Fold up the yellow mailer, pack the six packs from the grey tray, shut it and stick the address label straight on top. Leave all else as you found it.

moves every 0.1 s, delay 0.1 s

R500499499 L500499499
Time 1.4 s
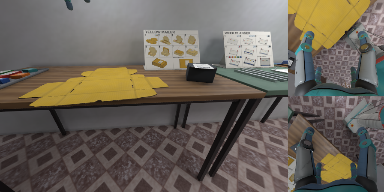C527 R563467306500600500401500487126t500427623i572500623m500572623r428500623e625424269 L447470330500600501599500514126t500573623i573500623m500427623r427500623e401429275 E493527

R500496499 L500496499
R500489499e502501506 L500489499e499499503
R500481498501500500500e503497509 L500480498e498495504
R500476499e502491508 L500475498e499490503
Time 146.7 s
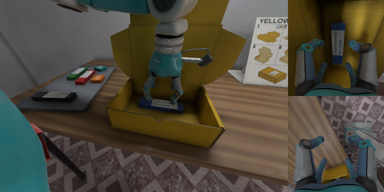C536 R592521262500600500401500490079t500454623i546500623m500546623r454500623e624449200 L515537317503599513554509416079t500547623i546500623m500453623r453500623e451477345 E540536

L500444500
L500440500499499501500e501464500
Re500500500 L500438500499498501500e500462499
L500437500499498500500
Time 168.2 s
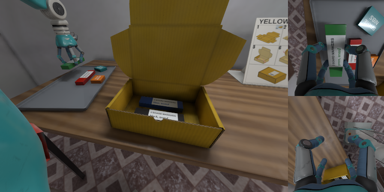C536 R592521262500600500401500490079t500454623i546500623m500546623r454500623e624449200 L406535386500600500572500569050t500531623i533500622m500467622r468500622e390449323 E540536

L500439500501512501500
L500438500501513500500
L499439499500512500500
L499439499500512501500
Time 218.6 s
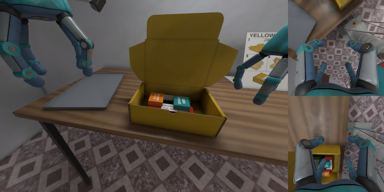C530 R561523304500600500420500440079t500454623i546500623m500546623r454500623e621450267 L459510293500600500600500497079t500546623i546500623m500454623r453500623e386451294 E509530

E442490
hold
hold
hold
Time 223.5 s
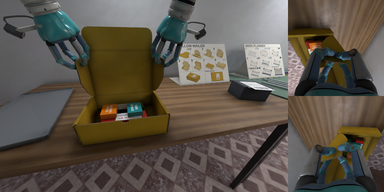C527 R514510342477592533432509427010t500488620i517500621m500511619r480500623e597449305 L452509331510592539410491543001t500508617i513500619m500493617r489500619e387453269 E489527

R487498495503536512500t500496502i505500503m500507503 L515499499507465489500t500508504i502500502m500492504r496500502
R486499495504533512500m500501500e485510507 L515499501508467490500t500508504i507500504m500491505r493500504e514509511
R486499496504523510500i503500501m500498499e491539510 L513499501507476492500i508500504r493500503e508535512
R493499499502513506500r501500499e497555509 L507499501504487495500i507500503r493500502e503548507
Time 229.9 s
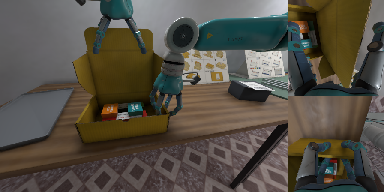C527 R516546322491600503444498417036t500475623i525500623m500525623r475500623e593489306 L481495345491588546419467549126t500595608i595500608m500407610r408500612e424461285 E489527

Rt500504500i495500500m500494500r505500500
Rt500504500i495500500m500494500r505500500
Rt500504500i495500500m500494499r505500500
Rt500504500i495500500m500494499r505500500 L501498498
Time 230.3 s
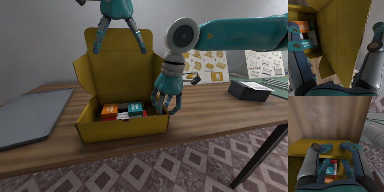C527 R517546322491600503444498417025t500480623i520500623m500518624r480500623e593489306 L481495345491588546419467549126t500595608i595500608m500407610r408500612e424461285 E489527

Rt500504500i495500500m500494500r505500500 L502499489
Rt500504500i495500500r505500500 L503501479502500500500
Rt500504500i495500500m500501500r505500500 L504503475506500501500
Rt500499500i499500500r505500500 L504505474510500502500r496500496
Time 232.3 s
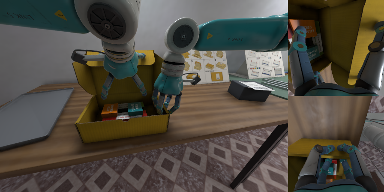C527 R517546322491600503444498418013t500486622i513500623m500512623r488500623e593489306 L484520331486566574422446533126t500596607i586500615m500415616r400500605e420476285 E489527

Lt500494505i501500499m500498499r505500505
Lt500496503i504500497m500495497r504500503
Lt500497502i506500496m500494496r502500502
Lt500498502i506500496m500495496r502500501
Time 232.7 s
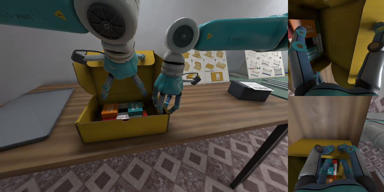C527 R517546322491600503443498418013t500486622i513500623m500512623r488500622e593489307 L484520331487566574422447533126t500595608i587500614m500413615r402500607e419477285 E489527

Lm500496497
Li502500499m500498499
Lt500494504i496500503m500504503r505500504
Lt500491507i489500507m500511507r510500508
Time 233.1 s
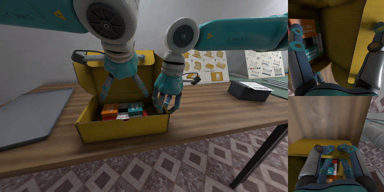C527 R517546322491600503443498418013t500486622i513500623m500512623r488500623e593489307 L484520331487566574422447533126t500595608i592500611m500408611r403500608e419477284 E489527

Lt500488508i485500509m500516509r514500510
R499499500 Li489500506m500511506r511500507
Lt500497502i498500501m500502501r505500503
Lt500502498i505500497m500494497r500500499
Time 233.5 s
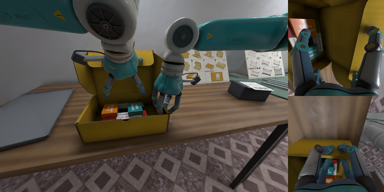C527 R516546322491600503443498418013t500486622i513500623m500512623r488500622e593489307 L484520331488566574422448534126t500585614i579500620m500422620r413500616e419477284 E489527

Lt500505497i509500495m500491495r497500497
Lt500505496i509500494m500491494r495500495
Rt500504498i492500496m500492496r507500497 L500492495t500491506i488500505m500515506r504500502
R500499500t500501500i499500500m500499500r501500500 L503474483497500501500t500479511i468500511m500535511r521500510e503482502
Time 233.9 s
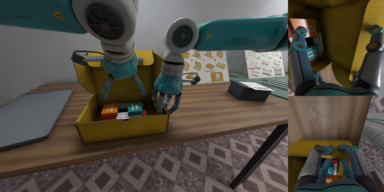C527 R516546322491600503443498418013t500486622i513500623m500512623r488500622e593489307 L484520330488566574422448534126t500590611i587500615m500414615r410500614e419477284 E489527

R501495500t500499500i501500500m500501500r499500500 L504467477496500501500t500474512i460500511m500543511r529500512
Rt500497500i503500500m500503500r497500500 L502480486t500472509i459500506m500542505r535500508
Rt500496499i504500499m500503499r497500499 L500495496t500470506i461500501m500539498r540500503
Rt500493499i508500499m500509499r492500499 Lt500473504i468500497m500530495r538500501
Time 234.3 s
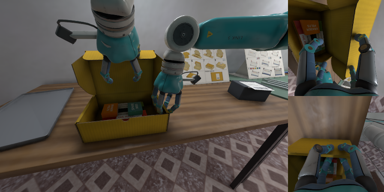C527 R516545322491600503444498417019t500483623i516500624m500515624r485500623e593488307 L485511323487569572422448536089t500561625i545500627m500458627r439500626e420470285 E489527

Rt500484500i516500500m500519499r483500500 L500499499500500500500t500472497i469500486m500530485r542500493
R500499499t500478501i522500501m500524500r477500501 Lt500470488i474500482m500522485r537500486
Rt500474501i526500500m500527500r473500501 Lt500509496i526500500m500472502r488500497
R501489499t500480500i522500500m500521500r477500500 L502492493499500500500t500522499i539500507m500459508r469500502
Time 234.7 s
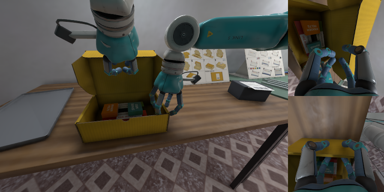C527 R517545322491600503444498417055t500465623i532500624m500533623r469500623e593488307 L485511323487569572422448535019t500525621i509500614m500492614r484500619e420470285 E489527

R505468499m500515500 L505478477496500499500t500525503i539500508m500461508r466500505
R512453501500501503500 L502466469493501498500
R521451502498500508500m500503500 L495460473490502495500e487469497
R529454504496500512500 L485457484487503492500
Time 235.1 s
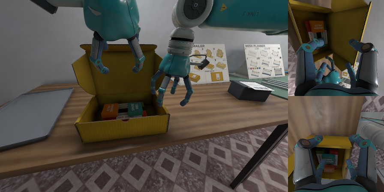C527 R520530323487599503443495418088t500450623i550500623m500551623r450500623e596482307 L486501314490574566421454540085t500550623i549500623m500451623r451500624e420467285 E489527

R534457505495500514500 L476454495484505489500
R534457507494499514500 L469458504482506487500
R531458508494499514500 L467465510483506487500
R523458514495500514500 L468477519485505487500
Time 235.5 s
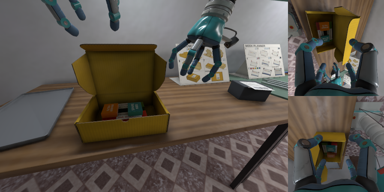C527 R534511325467594495447477418088t500449623i550500623m500551623r450500623e615475299 L475483312508588546419479554087t500550623i550500623m500450623r449500623e404458280 E489527

R510459523497500513500 L470495531487504486500
R496463531498500510500 L469510540488503486500
R484470534498499508500 L469516543489503486500
R474480533499499506500 L469516543490503486500
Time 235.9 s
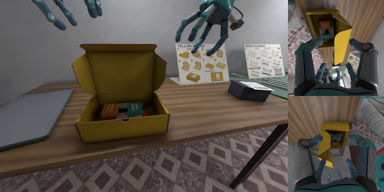C527 R536494336450586491452464420088t500449623i550500623m500551623r450500623e618471296 L462482326530592527421508561087t500550623i550500623m500450623r449500623e393464274 E489527

R465495529500499503500 L470516542490503486500
R457505527501499501500 L474519535491503487500
R454509527501499500500 L482524519493503490500
R462508521501499499500 L489521506496502494500
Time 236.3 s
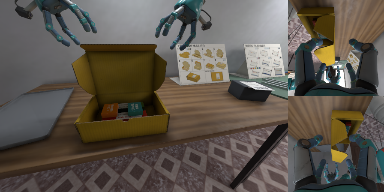C527 R519493350447584489456461419088t500449623i550500623m500551623r450500623e600471306 L450491342550586511428533561087t500550623i550500623m500450623r449500623e395471275 E489527

R481503509 L495510500
hold
hold
L500498500500500500500
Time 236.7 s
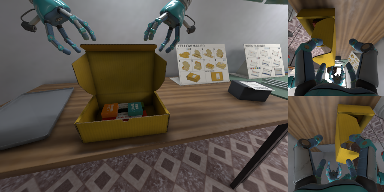C527 R512495354448585489456462418088t500449623i550500623m500551623r450500623e589470310 L448495343553585509431537562087t500550623i550500623m500450623r449500623e395475275 E489527

hold
hold
L501498498
hold
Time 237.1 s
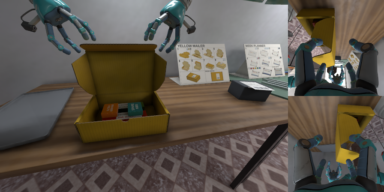C527 R512495354448585489456462418088t500449623i550500623m500551623r450500623e589470310 L448495343553584508431537562087t500550623i550500623m500450623r449500623e395474275 E489527

hold
hold
R501505493 L502505496
R500511489501501500500 L504512493500501500500
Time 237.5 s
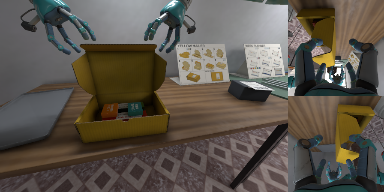C527 R512495353448585489456462418088t500449623i550500623m500551623r450500623e589470310 L448495343553584509431537562087t500550623i550500623m500450623r449500623e395474275 E489527

R499512489 L505513492
R497510491 L507510493500501500500
R493508492 L509508495
R491507493500499500500 L511506497
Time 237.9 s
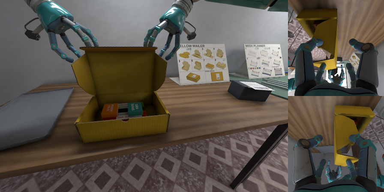C527 R511501349448585490455463419088t500449623i550500623m500551623r450500623e593474309 L451501340553584508431537563087t500550623i550500623m500449623r449500623e393478274 E489527

R489506494 L512505498501501500500
R487505495 L513505499
R486504495m500499500 L514505500
R487504496500499500500 L514505500
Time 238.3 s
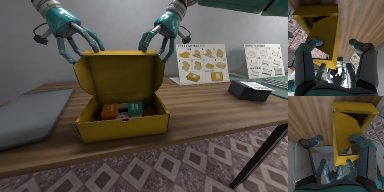C527 R506504347448585490456463418089t500449623i551500623m500551623r450500623e590475309 L456504340553584508432537564088t500550623i551500623m500449623r449500623e395480275 E489527

R492502498i499500500 L509503500
R497500499
Ri498500500
Li498500501
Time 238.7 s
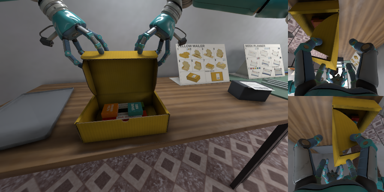C527 R503505347448585489457463418088t500449623i552500623m500551623r450500623e588476310 L459505340553584507432537564089t500550623i552500623m500448623r449500623e397481276 E489527

R500500498501500500500i497500500m500499500 L502500498500501501500m500502501
R500504488502495500500 L504504489501505501500
R500508479503491499500i497500500 L507509480503509502500
R500511475503489498500i497500500 L508512476503511503500
R500512475503489497500 L508513477503511504500i497500500m500503500
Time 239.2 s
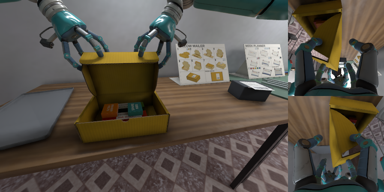C527 R503507342450585488462465414088t500449623i552500623m500551623r450500623e590477309 L461507336552585505437535569088t500550623i552500623m500448623r449500623e395482275 E489527

R500514476504490496500 L508515477502510506500
R500514477504490495500 L508515477502510506500
R501514477504490495500i497500501 L507516477503510507500i497500500
R502515477505491495500m500501500 L505516478503509507500
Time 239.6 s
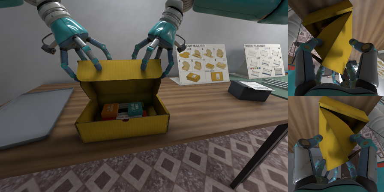C527 R504513331457589485475472407088t500449623i551500623m500550623r450500623e591479309 L464513326546589499446528579088t500550623i551500623m500449623r449500623e394485273 E489527

R504516478506492494500 L503516478504508508500
R505516479506493494500 L501512479503507508500
R503509487503496496500 L497495485496503506500m500503500
R501503495r503500501 L495479491490499505500
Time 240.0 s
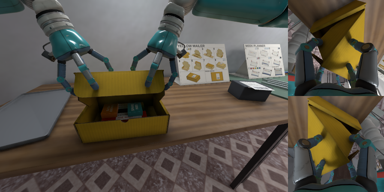C527 R505521322466593488485482403088t500449623i550500624m500551623r447500623e592480308 L465520317535594499454519587088t500550623i550500623m500449623r449500623e392487272 E489527

Ri499500500m500499500r504500501 L500479492498491508500i499500500m500499500
Rm500498500 L506488489511484512500i501500500
Rm500497500r505500500 L509494486517481513500
Ri500500499r506500500 L511495486518481513500e508491506
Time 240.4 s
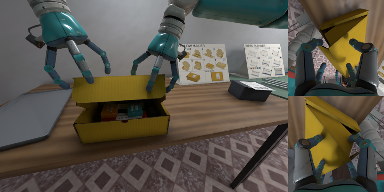C527 R506522321467594488485483403090t500449623i549500624m500553623r447500623e592481308 L465514312523597503441512580087t500550623i549500623m500450623r449500623e393480273 E489527

Ri501500499m500497500 L513495488518481513500i501500500
R501499499m500497500r506500500 L514497490516482512500
Rm500496500r507500500 L519503497506487508500
R502497500499500499500 L523510506494494503500e529495513
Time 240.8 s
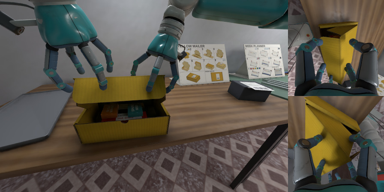C527 R506522321467594488485483403089t500449623i550500623m500552623r447500623e592481308 L469513308500595532422480559087t500550623i550500623m500450623r449500623e400476278 E489527

R511484506492499497500 L515513510485498499500e519493508
R519472514485500495500 L505511509483499497500
R515477529491507500500r502500500 L500506505489500497500
R508490543501514506500m500501500r497500500
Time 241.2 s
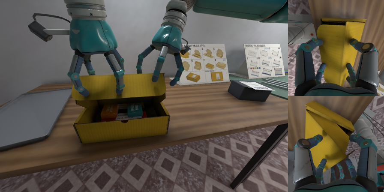C527 R510516324471593477485472405086t500449623i550500623m500549623r453500623e592477309 L476518312497599516419489557089t500551623i550500623m500449623r449500623e409474282 E489527

R507497549505517508500m500502500r496500500 L500500499499500500500
R506498550506518509500
R505498550507518509500 Lm500502500
R502500547507517508500
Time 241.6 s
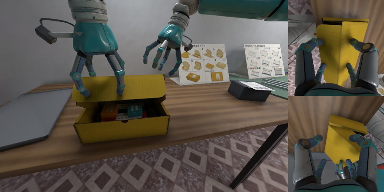C527 R513513345457590489466472410088t500449623i550500623m500550623r450500623e593477308 L475518312498599512419492557089t500551623i550500623m500448623r449500623e409474282 E489527

R488509534505512506500 Lt500499500
R473519520
R463525512501502501500 Lr501500499
R460527509501501500500 Lm500502500
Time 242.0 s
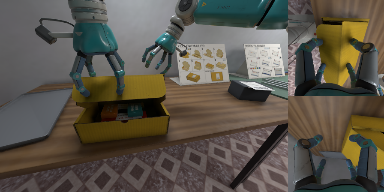C527 R508518361449586502453474416088t500449623i550500623m500550623r450500623e587480310 L475518312498599512419491558089t500551623i550500623m500449623r449500623e409475282 E489527

R460530506 L500500499
R461531504
R465534500 Lt500498500r500500501
R470535496
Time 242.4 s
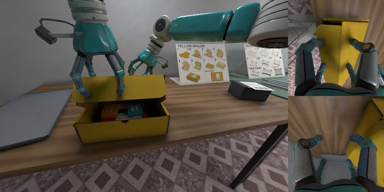C527 R490532365449586503452474416088t500449623i550500623m500550623r450500623e568485310 L475519312498599512419492558089t500551623i550500623m500449623r450500622e409475282 E489527

R482521496 Lm500503501
R494506498 Lm500503500
hold
Lt500499500m500503500
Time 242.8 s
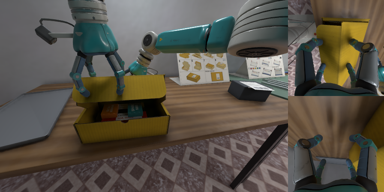C527 R482542364449586503452475416088t500449623i550500623m500550623r450500623e559489309 L475519312498599512419492558088t500551623i550500623m500449623r449500623e409475282 E489527

R499499499
R495502497
R490505494 L501500499
R487507492 L508501499501500500500
